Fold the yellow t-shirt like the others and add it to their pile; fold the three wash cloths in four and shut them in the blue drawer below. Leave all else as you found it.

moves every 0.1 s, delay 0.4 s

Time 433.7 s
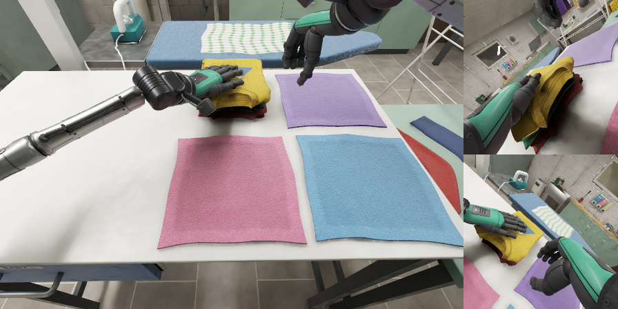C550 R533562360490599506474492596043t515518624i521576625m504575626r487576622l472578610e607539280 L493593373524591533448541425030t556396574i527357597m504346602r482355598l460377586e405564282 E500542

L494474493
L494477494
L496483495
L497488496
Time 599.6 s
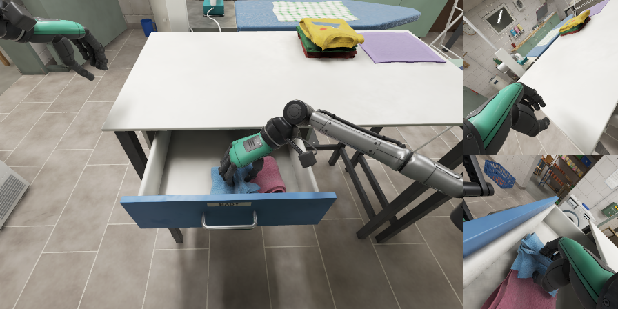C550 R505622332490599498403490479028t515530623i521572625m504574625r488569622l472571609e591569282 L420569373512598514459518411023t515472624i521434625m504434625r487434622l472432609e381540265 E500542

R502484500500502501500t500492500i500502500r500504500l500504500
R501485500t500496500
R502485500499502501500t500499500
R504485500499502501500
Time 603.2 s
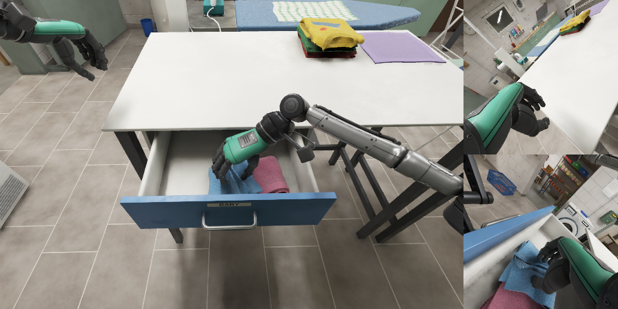C550 R501617330485599496405484474037t515521624i521572625m504573626r488574622l472576609e589569282 L420569373512598514459518411023t515472624i521434625m504434625r487434622l472432609e381540265 E500542

Rt500501500i500499500m500498499r500495500l500495500
Rt501510498i500496499m500497499r500494500l500493500
Rt500502500i500499500m500497500r500498500l500499500
Rt500505499i500498500m500499500r500497500l501497500
Rt501516496i500491499m500496499r500497500
Rt500498500i500501500m499500500r500499500l500499500
Rt500505499i500497499m500497499r500497500l500497500
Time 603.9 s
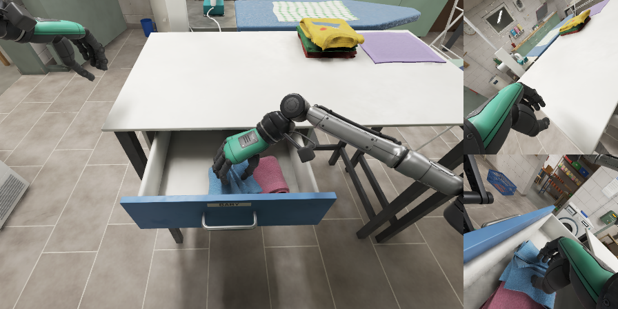C550 R501617330485599496405484474032t515524624i521571625m504572625r488570622l472571609e589569282 L420569373512598514459518411023t515472624i521434625m504434625r487434622l472432609e381540265 E500542

Rt501510497i500494498m500495499r500497500l500496500
Rt503524492i499486497m501491498
Rt503527488i499485496m500491498r500498500
Rt503522489i499486495m500492497r500497500l500497500
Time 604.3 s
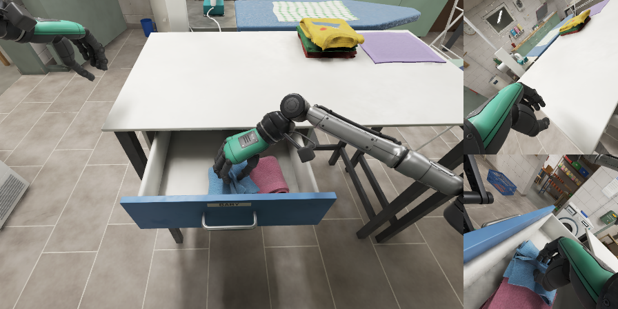C550 R501617330485599496405484474018t516534622i521565624m504568625r488567622l473569609e589569282 L420569373512598514459518411023t515472624i521434625m504434625r487434622l472432609e381540265 E500542

R501500500t503522489i500485495m500492498r500496500l500496500
Ri500484495m501492498r500496500l500496500
Rt503523488i500483494m501491498r500497500l500497500
Rt503524487i499482493m500490497r500497500l500497500
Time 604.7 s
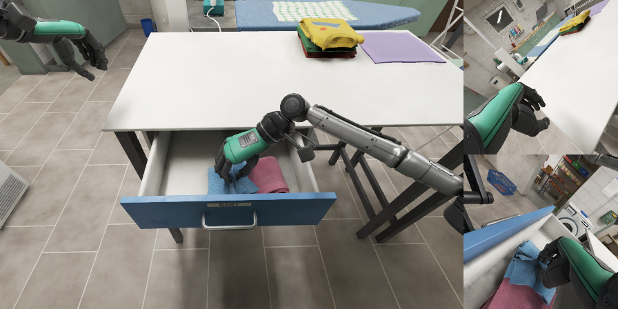C550 R501617330485599496405484474003t516543620i520561624m504562623r488564622l473566609e589569282 L420569373512598514459518411023t515472624i521434625m504434625r487434622l472432609e381540265 E500542

Ri499481493r500497500l500497500
Rt503525487m500490496
Rt503525486i499480492r500498500l500498500
Rt503526486i499479492m501490496r500498500
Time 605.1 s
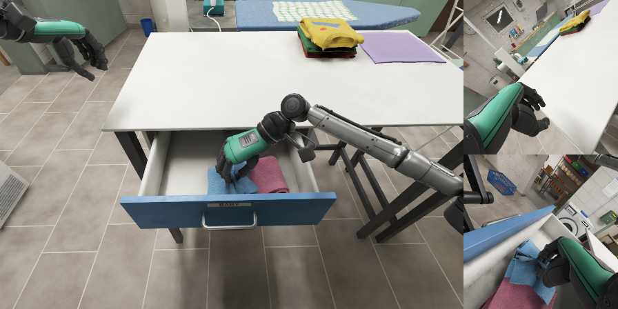C550 R502617330485599496405484474001t517544620i521561624m505560624r488559622l473561609e589569282 L420569373512598514459518411023t515472624i521434625m504434625r487434622l472432609e381540265 E500542

hold
Rm501490496l500499500
Rt504527485i501478491m501489495r500498500l500498500
hold
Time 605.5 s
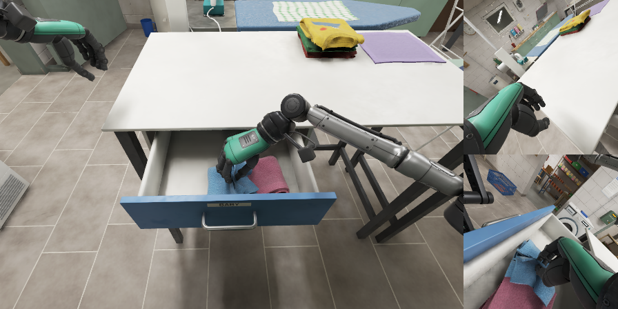C550 R502617330485599496405484474001t516544621i519561625m504559625r488556622l472558610e589569282 L420569373512598514459518411023t515472624i521434625m504434625r487434622l472432609e381540265 E500542

hold
R500499500500500499500t502518491i500484494m500493497r500502500l500503500
R500498500500500498500t500500499i501495498m500500499r500507500l500506500
R499497500501500497500t499487503i501503500m500505500r500510499l499510500
R499496499501500497500t498485503i501504500m500506500r500508499l500509500
R500496499501500498500t498485503i500505500m500505500r500505500
R500497500500500498500t499494501i500502500m500502500
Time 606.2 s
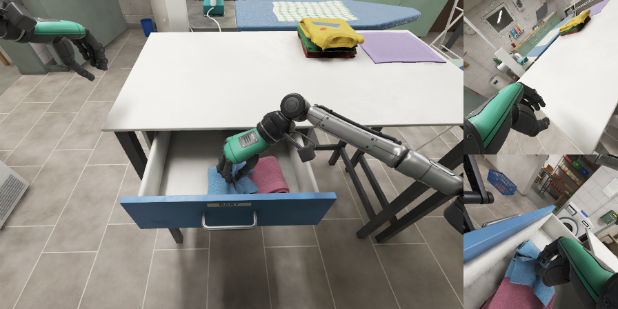C550 R502617330486599496405485474001t517544621i520561625m504559625r487555622l472557609e589569282 L420569373512598514459518411023t515472624i521434625m504434625r487434622l472432609e381540265 E500542

R500498500t500499500
Rt500502500
hold
Rt500503500i500498500m500498500r500497500l500496500
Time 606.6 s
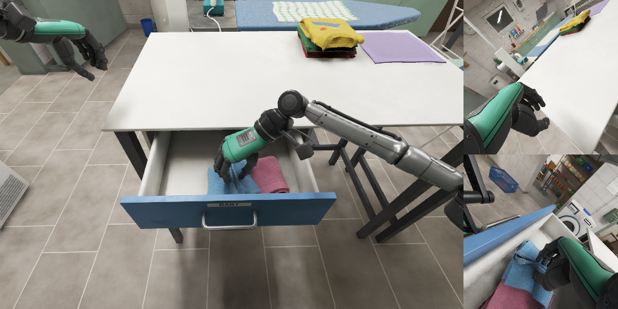C550 R502616330489599497404489474022t515528624i521565625m504565625r487565622l472567610e589568283 L420569373512598514459518411023t515472624i521434625m504434625r487434622l472432609e381540265 E500542

Rt500505500i500496500m500496500r500495500l500494500
Rt500505500i500496500m500496500r500495500l500494500
Rt500505500i500496500m500496500r500494500l500494500
Rt500505500i500496500m500496500r500495500l500494500
Rt500505500i500496500m500496500r500494500l500494500
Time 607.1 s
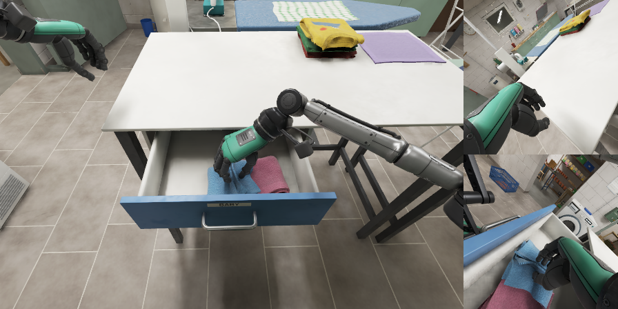C550 R501615330490599497404490474019t515530624i521564625m504564625r487563622l472565610e589567284 L420569373512598514459518411023t515472624i521434625m504434625r487434622l472432609e381540265 E500542

Rt500505500i500495500m500495500r500494500l500494500
Rt500505500i500495500m500495500r500494500l500494500
Rt500506500i500494500m500495500r500494500l501495499
Rt500509499i500493499m500494499r500495499
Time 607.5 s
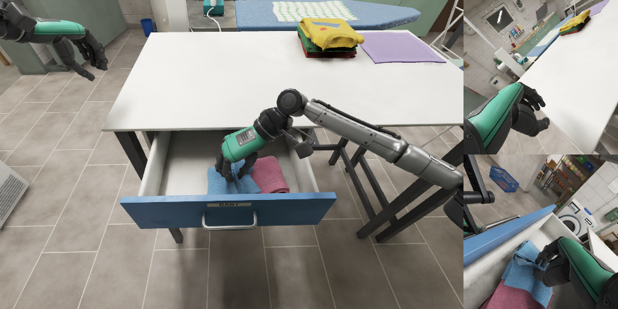C550 R501615330490599497404490474007t515536625i521559625m504559625r487556622l472557610e589567284 L420569373512598514459518411023t515472624i521434625m504434625r487434622l472432609e381540265 E500542

Rt500504498i500491498m500493499
Rt500504498i499493498m500493499
Rt500506498i499495499
Rt502523493i498490496m501495497
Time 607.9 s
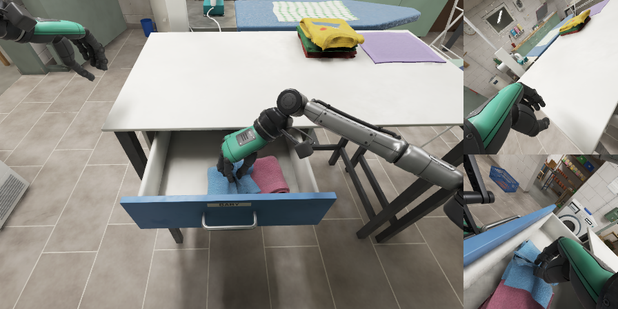C550 R501615330490599497404490474003t515537626i522556627m504555626r487549622l473550609e589567284 L420569373512598514459518411023t515472624i521434625m504434625r487434622l472432609e381540265 E500542

Rt504537484i498482492m501492494
Rt506547475i498476488m501489492
hold
Rt506545476
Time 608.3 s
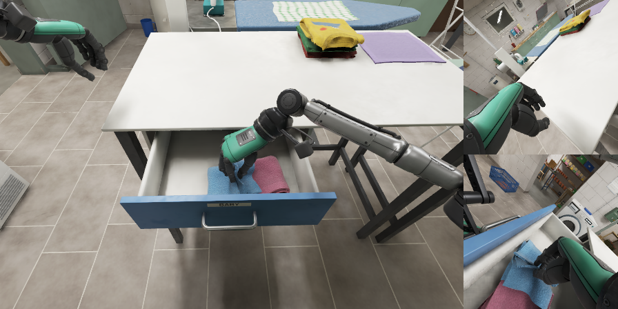C550 R501615330490599497404490474002t515535626i521553626m504551627r487547621l473549609e589567284 L420569373512598514459518411023t515472624i521434625m504434625r487434622l472432609e381540265 E500542

hold
hold
R498499499t506540479i498477489m502489494r500501500l499501501
R496499499501500499500t504526489i499485494m502493496r500503500l499503501
R495499499t501504497i500502499m502502499r500510501l499510501
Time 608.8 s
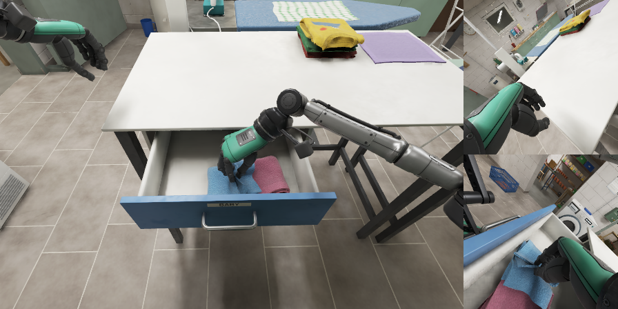C550 R501615330490599497404490474001t514538626i521555627m502553626r487547621l473549609e589567284 L420569373512598514459518411023t515472624i521434625m504434625r487434622l472432609e381540265 E500542

R495499499t501491499i499512500m501510499r500513500l499515500
R497501499500500499500t501487498i500514498m501514499r500517501l500513500
R499503499t500486499m500512500r500511500l501506499
R501505500t500494500i500503499m500505500l501505499
R501505500t500503500i500497500m500497500r500498500l501501500
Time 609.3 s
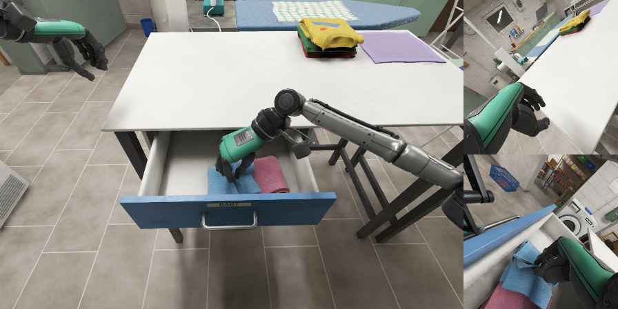C550 R500615330491600498404491474002t514538625i521556627m503555626r487551621l472553610e588567284 L420569373512598514459518411023t515472624i521434625m504434625r487434622l472432609e381540265 E500542

R502503500t500505501i500497501
R503501500t500505500i500497500m500496500r500495500l500496500
R504500501t500504500i500496500m500496500
R504500501t500504500i500495500m500496500r500495500l500495500e503496500
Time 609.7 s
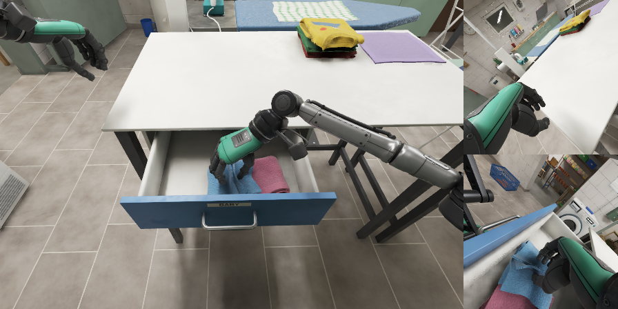C550 R500616330492600498404492474028t515525624i521569625m504568625r487567622l472566609e587568284 L420569373512598514459518411023t515472624i521434625m504434625r487434622l472432609e381540265 E500542

R503500501t500504500i500496500m500496500r500496500l500496500
R502499501t500504500i500495500m500496500
Rt500507498i500496499m500498500r500496500l500496500
R501500500t502521492i499489496m500495498r500496500l500496500
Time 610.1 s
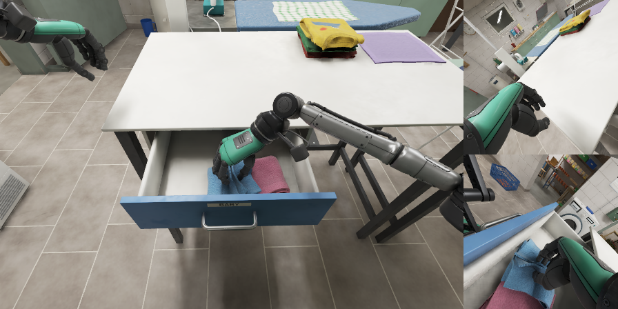C550 R501617330492600498404492474018t515531624i521564625m504563625r487562622l473564609e588568284 L420569373512598514459518411023t515472624i521434625m504434625r487434622l472432609e381540265 E500542

Rt504532485i499483493m500491496r500496500l500496500
Rt505532483i499481492m501490496
Rt505531483m501490496
Rt504532482i498480491r500498500l500499500
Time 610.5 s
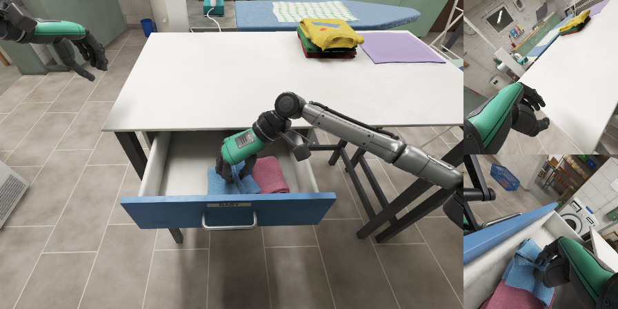C550 R502617330492600498404491474008t515536624i521559625m504559625r487557622l472560609e588567284 L420569373512598514459518411023t515472624i521434625m504434625r487434622l472432609e381540265 E500542

Rt504532482m500489495l500498500
Ri499479491
hold
Rt506532482
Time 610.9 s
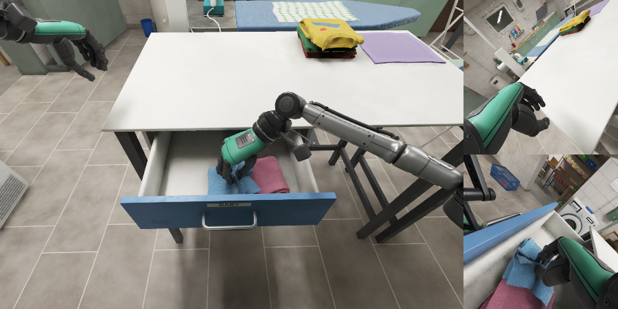C550 R502617330492600498404491474002t516541623i522558625m505558625r487554622l472556609e589567284 L420569373512598514459518411023t515472624i521434625m504434625r487434622l472432609e381540265 E500542

Rr500499499
R500499500
R499496500
R498493500500501500500
R496489500
R495487500500502500500
R491486500500502500500
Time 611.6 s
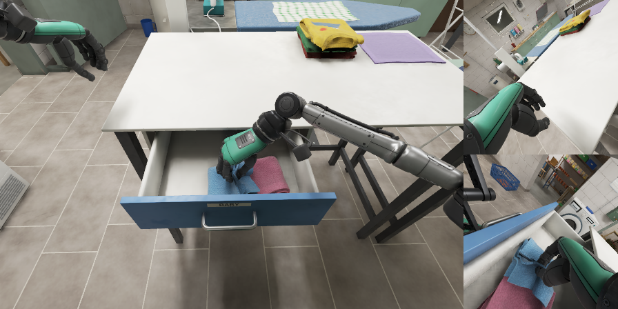C550 R502617330492600498404492474001t513541623i517558625m504557625r487552622l472554609e589567284 L420569373512598514459518411023t515472624i521434625m504434625r487434622l472432609e381540265 E500542

R488487501500503500500
R484487501500503500500
R481487501500503500500
R480488501500503500500
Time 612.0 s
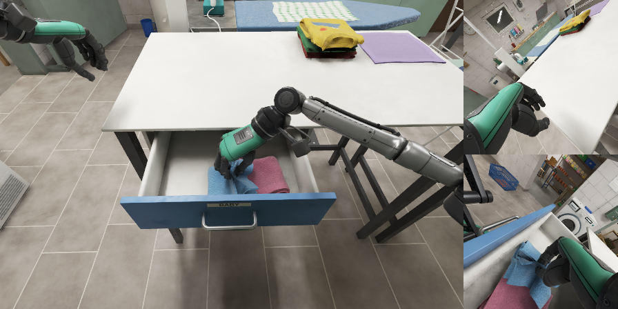C550 R500614330492600498403492475001t513541623i517558625m504557625r487552621l472554609e588566285 L420569373512598514459518411023t515472624i521434625m504434625r487434622l472432609e381540265 E500542

R480489501500503500500t507533482
R485492501
R489494501501501500500m501489495
Ri503478491l500499500
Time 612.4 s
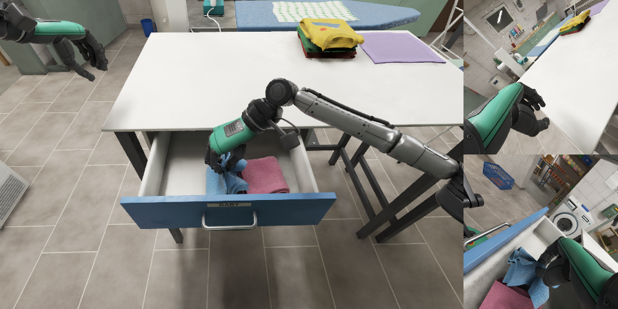C550 R494608331492600498403492479001t513541623i517558625m504557625r487552621l472554609e585565287 L420569373512598514459518411023t515472624i521434625m504434625r487434622l472432609e381540265 E500542

R498498500500501501500
Rr500499500
Rm500488495
Rt505534481
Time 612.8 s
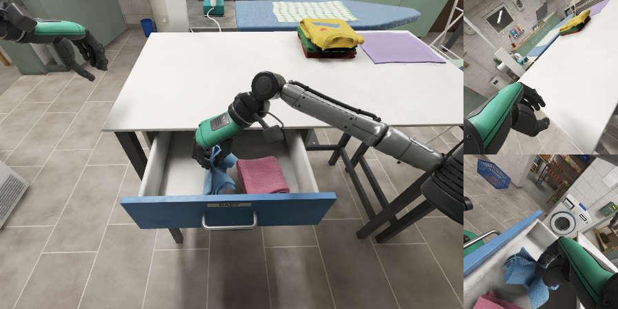C550 R488605331492600499402492482001t513541623i517558625m504557625r487552621l472554609e581564290 L420569373512598514459518411023t515472624i521434625m504434625r487434622l472432609e382540265 E500542

Ri499478490
Rr500499500
Rl500499500
hold
hold
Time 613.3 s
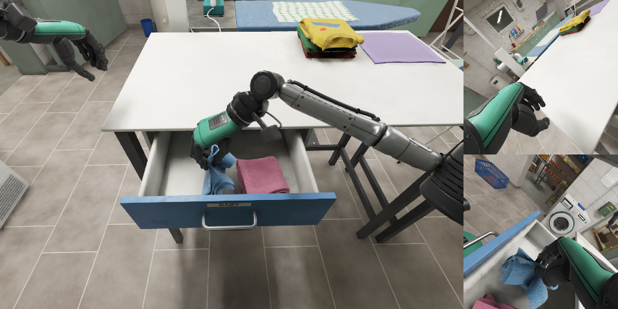C550 R487605331491600499402491483001t515541623i521557626m504557625r487551621l472553609e581564290 L420569373512598514459518411023t515472624i521434625m504434625r487434622l472432609e381540265 E500542

hold
R494498500
R487495501500502499500
R477492501500504499500
R471490501500505500500e482493510
R468491501500505500500
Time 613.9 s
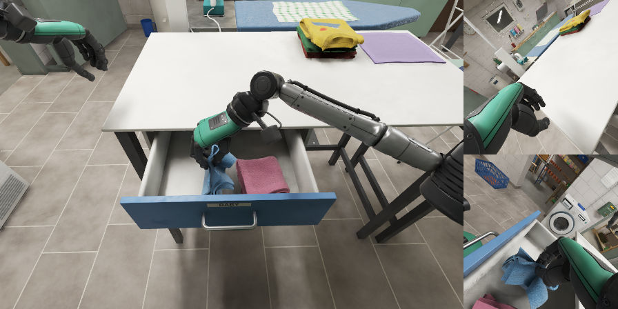C550 R487605331491600499402491483001t514541623i519557625m503557625r487551622l472552609e581564290 L420569373512598514459518411023t515472624i521434625m504434625r487434622l472432609e381540265 E500542

R470493502501505500500
R472496501501505500500
R475499501500504501500
R479500500500504501500
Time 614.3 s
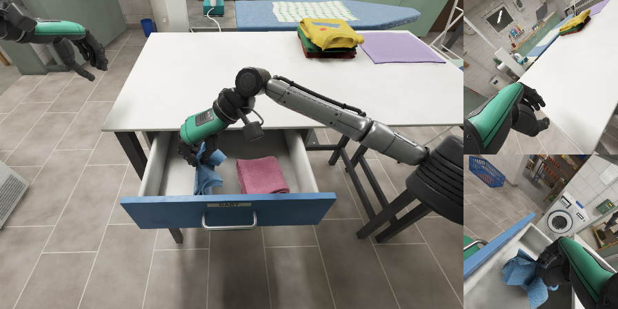C550 R479602332492600499401492487001t514541623i519557625m503557625r487551622l472552609e575562292 L420569373512598514459518411023t515472624i521434625m504434625r487434622l472432609e381540265 E500542

R484502500
R491505500501502500500
R497508500
R500512500500501501500
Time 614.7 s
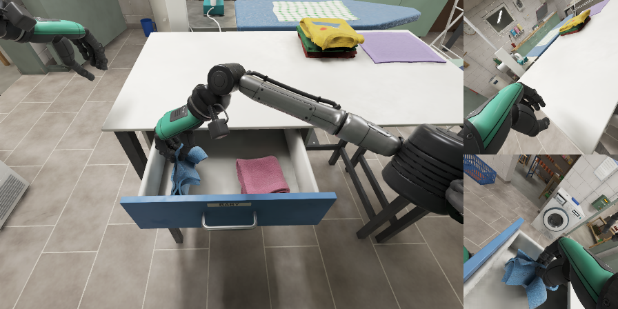C550 R467600332492600499401492493001t514541623i519557625m503557625r487551622l472552609e567561295 L420569373512598514459518411023t515472624i521434625m504434625r487434622l472432609e381540265 E500542

R501514500500500502500
R504515500500500503500
R507515499500500503500
R511515499500500504500
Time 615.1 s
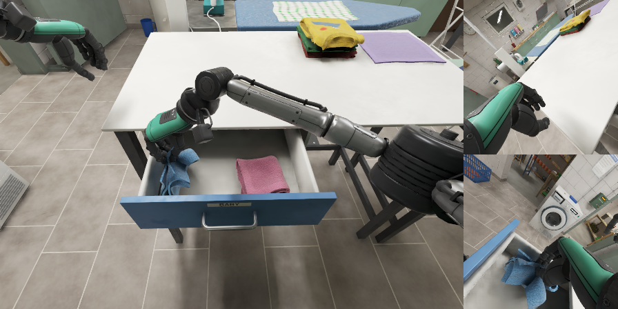C550 R463602333491600500400491496001t514541623i519557625m503557625r487551622l472552609e563562295 L420569373512598514459518411023t515472624i521434625m504434625r487434622l472432609e382540265 E500542

R514514500500500504500
R516513500500500504500e516507493
R518513500499500504500
R519511500499500504500
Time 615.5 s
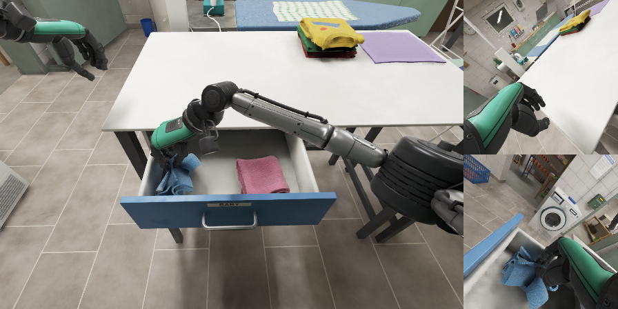C550 R464608333488599500401488496001t514541623i519557625m503557625r487551622l472552609e565566293 L420569373512598514459518411023t515472624i521434625m504434625r487434622l472432609e382540265 E500542

R519510499500500503500
R520508500500500502500
R520507500500500502500
R517504500
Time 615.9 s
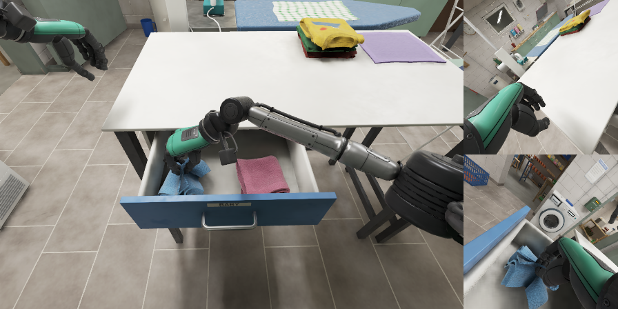C550 R470614333482598500402482496001t514541623i519557625m503557625r487551622l472552609e571569290 L420569373512598514459518411023t515472624i521434625m504434625r487434622l472432609e381540265 E500542

R512503500500500501500
R507501500
hold
hold
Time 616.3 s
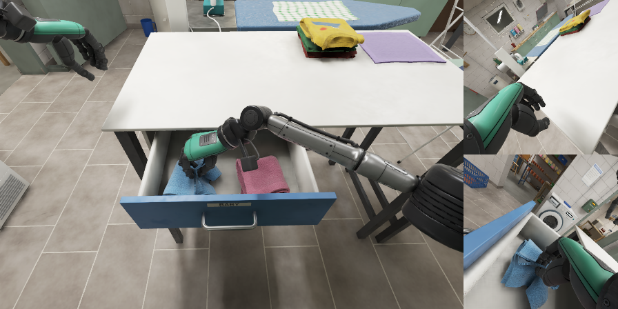C550 R478618333478598500402478496001t514541623i519557625m503557625r487551622l472552609e578572286 L420569373512598514459518411023t515472624i521434625m504434625r487434622l472432609e381540265 E500542

hold
hold
R501500500t506531484i501480491m501489495l500501500
R502499500500500499500t504518493i501488495m501494497r500503500l500504500
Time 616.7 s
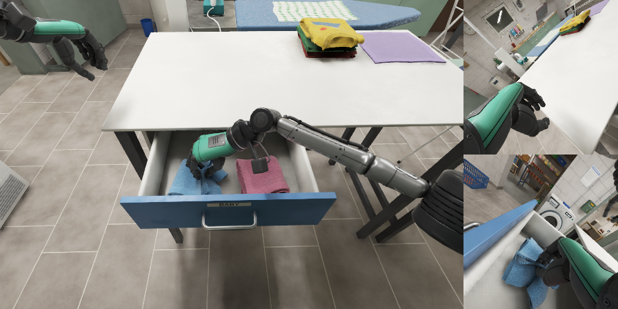C550 R481618333478597500403477496001t514541623i519557626m503557625r487551622l472552609e581573285 L420569373512598514459518411023t515472624i521434625m504434625r487434622l472432609e381540265 E500542

R502499500t501496500i502502499m501504499r501508500l500510500
R502499500500500499500t501486502i501509500m501510500r500512500l500513500
R502499499500500499500t500484501i501509500m500510500r501509500
Rm500506500r500509500l500508500
R500499500t500496500i500502500m500501500
Rt500501500
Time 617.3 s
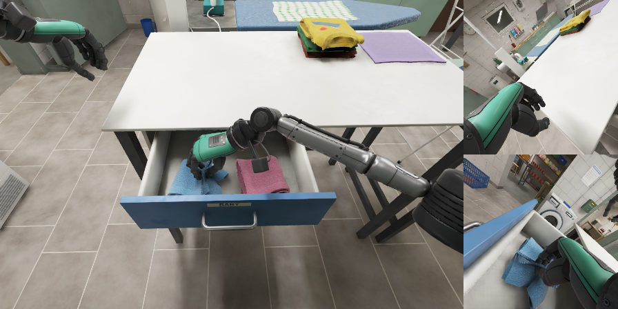C550 R482618333478598500402478496003t515540623i520559625m504559625r487554622l472556609e581572285 L420569373512598514459518411023t515472624i521434625m504434625r487434622l472432609e381540265 E500542

hold
hold
hold
R500500499t500501500i500499500m500499500r500499500l500499500
